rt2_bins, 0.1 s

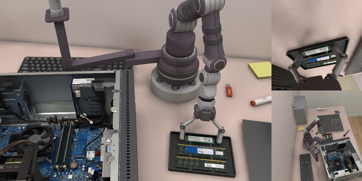R 244 1 13, 29 -9 -95, 30 95 0, 88. Camera 699 -255 649, -73 12 -67, 17 98 -1

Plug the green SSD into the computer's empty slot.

0 128 128 128 128 128 128 44
